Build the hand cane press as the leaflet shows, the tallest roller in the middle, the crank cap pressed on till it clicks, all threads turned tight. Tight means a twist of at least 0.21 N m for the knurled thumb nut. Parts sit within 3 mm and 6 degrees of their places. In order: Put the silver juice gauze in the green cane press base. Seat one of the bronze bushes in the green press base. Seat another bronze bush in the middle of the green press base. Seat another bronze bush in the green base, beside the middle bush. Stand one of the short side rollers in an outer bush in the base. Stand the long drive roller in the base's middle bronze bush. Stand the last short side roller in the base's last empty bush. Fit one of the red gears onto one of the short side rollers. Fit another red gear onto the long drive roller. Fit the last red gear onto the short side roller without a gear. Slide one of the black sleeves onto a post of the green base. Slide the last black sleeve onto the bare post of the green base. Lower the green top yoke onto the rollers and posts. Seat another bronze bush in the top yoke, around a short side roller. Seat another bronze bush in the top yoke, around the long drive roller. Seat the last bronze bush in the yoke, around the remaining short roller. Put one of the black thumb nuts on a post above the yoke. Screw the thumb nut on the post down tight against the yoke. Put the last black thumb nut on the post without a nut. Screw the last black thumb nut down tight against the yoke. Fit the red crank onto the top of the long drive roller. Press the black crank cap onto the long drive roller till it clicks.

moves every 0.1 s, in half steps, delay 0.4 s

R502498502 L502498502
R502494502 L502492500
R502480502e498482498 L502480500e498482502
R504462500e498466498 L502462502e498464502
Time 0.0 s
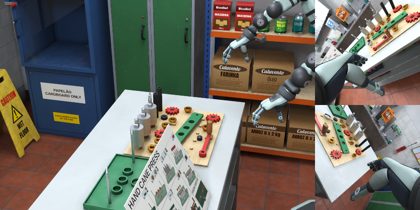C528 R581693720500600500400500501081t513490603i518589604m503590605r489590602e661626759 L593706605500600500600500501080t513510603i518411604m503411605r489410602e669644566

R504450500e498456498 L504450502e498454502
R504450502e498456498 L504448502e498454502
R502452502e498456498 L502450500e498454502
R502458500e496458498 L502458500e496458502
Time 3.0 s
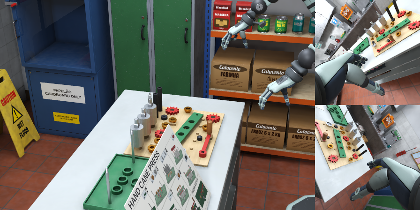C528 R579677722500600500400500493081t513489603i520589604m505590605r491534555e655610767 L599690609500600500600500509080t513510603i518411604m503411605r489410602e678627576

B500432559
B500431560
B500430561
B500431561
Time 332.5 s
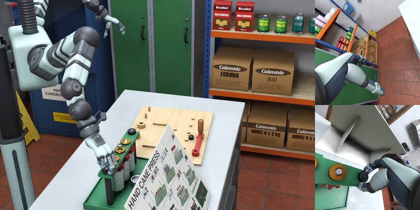C528 R449710546500600499573499432036t513515604i520564605m505564605r492534555e429629618 L436690812499600500407500464080t513510603i518411604m503411605r489410602e351628822

R500496503500508500500t501515496i499493498m500494498r500500499
R498498501500546500500t503530488i498486495m499488494r500500498
R498498501502586499500t505535484i498483494m499485493e563466578
R498498501500606500500t505531487i498486495m499488494r500500497
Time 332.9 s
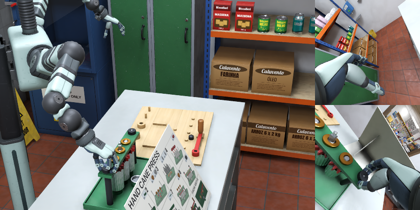C528 R449711546500600500597500476026t513519605i520558605m505558605r492534555e420635605 L436690812499600500407500464080t513510603i518411604m503411605r489410602e351628822

R498498501500612500500t505529488i498485495m500487495
R498498501500614500500t505526490i498487496m500489496r500500498
R499498498500614500500t505521493i498489497m500491497r500500498
R497498500498614501500t505517495i498491498m500493498r500500498
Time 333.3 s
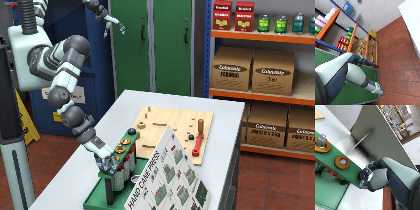C528 R449711546500600500584500446021t511522604i520557605m505555604r492534554e426631613 L436690812500600500407500464080t513510603i518411604m503411605r489410602e351628822

R497498500497614500500t505514496i499493498m500495498r500500498
R499498498497614500500t504511498i499494499m500496499r500501498
R498498497500614500500t503510498i499494499r500501498
R498498497500614500500
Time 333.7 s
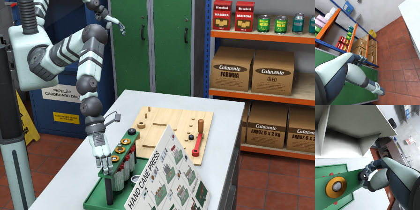C528 R449711546501600500519500402022t511522604i520557605m505555605r492534551e438629631 L437690812499600500407499464080t513510603i518411604m503411605r489410602e351628822

R498498497498614501500t503508498i499496499m500497499
R498498497498608501500t501503500i500499500m500499500
R496498498499600498500t501500500i500501500m500501500r500500501
R496496498499572498500t501500500m500501500
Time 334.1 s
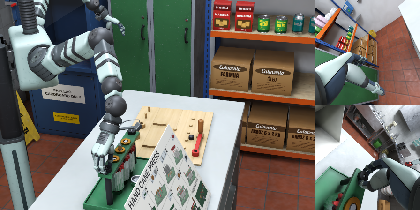C528 R449711546500600499441500419023t512520605i520557605m505556605r492534549e441634631 L437690812499600500407499464080t513510603i518411604m503411605r489410602e351628822

R497496500500536500500t501500500i500502500m500501500
Rt501500500i500502500m500501500
Rt501498500i500504500m500503500
R495498504t501495500i500506500m500507500r500499502
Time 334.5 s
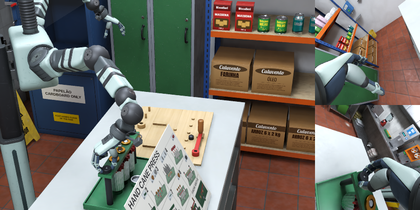C528 R449711546500600498401499484025t510519605i520557605m505556605r492535548e438646616 L437690812499600500407499464080t513510603i518411604m503411605r489410602e350628822

Rt501496499i500504500m500506500r500499504
Rt501498500m500503500r500499505
Rr500500504
R498498501t500501500r500500503
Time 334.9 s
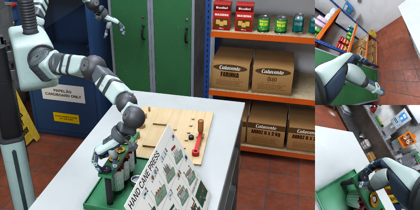C528 R449711546499600498400499499029t511517605i520559605m505558605r492535549e436651612 L437690812499600500407500464080t513510603i518411604m503411605r489410602e351628822

R498498501500486500500t500501500
R498498501500452500500
R500496503499418498500
R499496506499400498500
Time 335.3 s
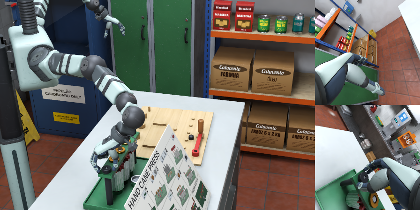C528 R449711546499600498400499499037t512514605i520563605m505564605r492533554e436651612 L437690812499600500407500464080t513510603i518411604m503411605r489410602e351628822

R496496505500392500500e522446581
R496498501500390500500
R496500501500390500500
R497500500499388498500
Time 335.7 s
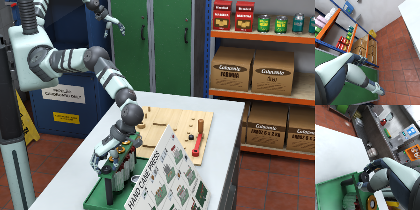C528 R449711546500600499406499467036t512515605i520563605m505563605r492533555e439643620 L437690812499600500407500464080t513510603i518411604m503411605r489410602e351628822

R499500498499388498500
R499498498499388498500
R496498498500388500500e463490442
R498498497499388498500
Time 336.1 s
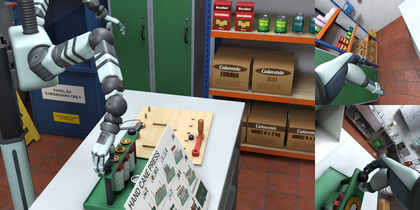C528 R449711547500600499458499409036t513515605i520563605m505563605r492533555e442633634 L437690812499600500407499464080t513510603i518411604m503411605r489410602e351628822

R499498498499388498500t500502500i500498500m500498500
R499500498500388500500t500505500i500495500m500495500
R498500497500392500500t500505500i500495500m500495500
R497502500500428500500t500505500i500495500m500495500
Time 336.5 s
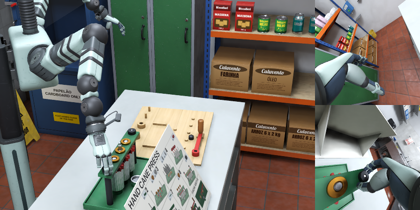C528 R449711547500600499538499408036t513515605i520563605m505563605r492533555e436629628 L436690812499600500407500464080t513510603i518411604m503411605r489410602e351628822

R498502501t500505500i500496500m500496500
Rt501514496i499493498m500494497r500500499
R501496504500506500500t503529489i498485495m499487494r500500498
R500498503502540499500t504534484i498483494m499485493
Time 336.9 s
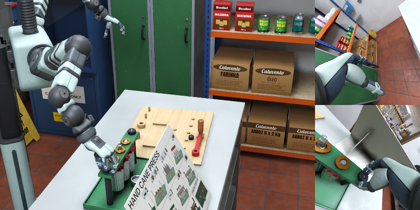C528 R449710546500600499593499463029t513518605i520559605m505560605r492533555e423633608 L436690812499600500407500464080t513510603i518411604m503411605r489410602e351628822

R500498500502582499500t504530488i498485495m499488495r500500497
R498496501500606500500t505529488i498485495
R500498503498612501500t504526490i498486496m500490496r500500498
R500498500500614500500t504521493i499488497m500491497r500500498
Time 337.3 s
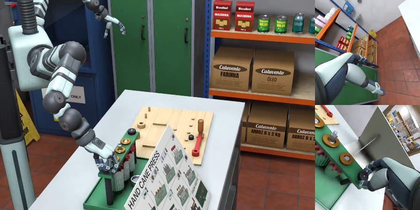C528 R449711546500600499596500474022t512522604i519557605m505556604r492534554e421635606 L437690812499600500407499464080t513510603i518411604m503411605r489410602e351628822

R497498500499614498500t504518495i499490498m500493498r500500498
R497498500497614500500t505515496i500492498m500494498r500500498e545520559
R497498500498614501500t505512497i499494499m500496499r500501498
R499498498500614500500t504510498i499495499
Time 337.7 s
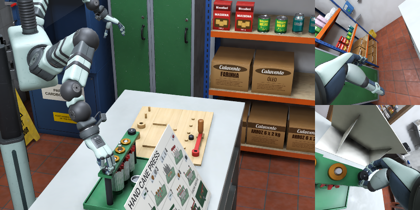C528 R449711546500600500558500419021t511522604i519557605m505555604r492534552e433629622 L437690812499600500407499464080t513510603i518411604m503411605r489410602e351628822

R498498497499616498500t503509498i499495499m500497499r500501498
R498498497498616501500
R498498497498614501500t503508498i500496499m500498499r500501499
R496496498497608500500t501503500i500499500m500499500r500500501
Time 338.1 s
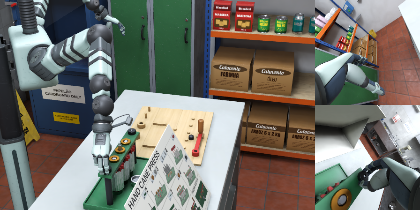C528 R449711546500600499480499402022t511521604i520557605m505556605r492534549e441631634 L437690812499600500407500464080t513510603i518411604m503411605r489410602e351628822

R497496500499600498500t501500500i500501500m500501500
R497496500500576500500t501500500
R497498500500538500500t501500500i500502500m500501500
R498498501500490500500t501500500
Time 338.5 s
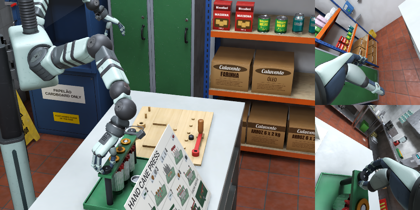C528 R449711546500600499415499448023t511520604i520557605m505556605r492535547e440639625 L436690812499600500407499464080t513510603i518411604m503411605r489410602e351628822

R498498504500444500500t501498500i500504500m500502500
R499496506499412498500t501495500i500506500m500506500r500499502
R496496505499398498500i500505500m500506500r500499504e526436583
R496496501498392501500t501498500m500504500r500499505
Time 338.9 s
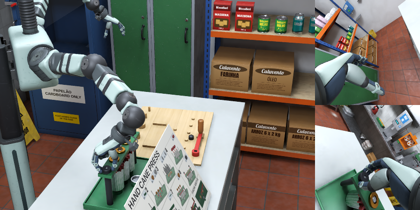C528 R449711546499600499400499497027t511518605i520558605m505557605r492535548e436650613 L437690812499600500407500464080t513510603i518411604m503411605r489410602e351628822

R496498501500390500500r500500504
R497500500500388500500r500500503
R497500500499388498500
R499498498499388498500
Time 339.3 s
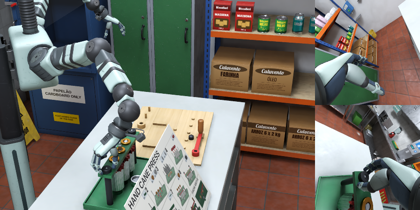C528 R449711546500600499417499445035t512515605i520563606m505562605r492534550e441638626 L437690812499600500407499464080t513510603i518411604m503411605r489410602e351628822

R499498498499388498500r500500501
R499498498499388498500
R498498497500388500500
R498498497500388500500t500503500i500497500m500498500
